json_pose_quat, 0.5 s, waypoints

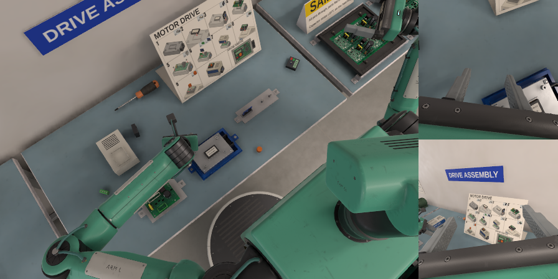R 408 -473 416, 84 54 -7, 54 -84 5, 110. L 515 75 93, 45 -31 -84, -55 -83 1, 57. Base. Camera 174 228 1064, 27 -22 -94, -62 -79 1
{"right": {"position": [0.408, -0.473, 0.416], "rotation": [0.178, -0.697, -0.223, -0.658], "gripper": 0.110}, "left": {"position": [0.515, 0.075, 0.093], "rotation": [0.085, 0.918, -0.275, 0.272], "gripper": 0.057}, "base": [0.000, 0.000, 0.000]}

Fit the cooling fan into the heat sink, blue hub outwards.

{"left": {"position": [0.565, 0.111, 0.093], "rotation": [0.001, 0.969, -0.004, 0.249]}}
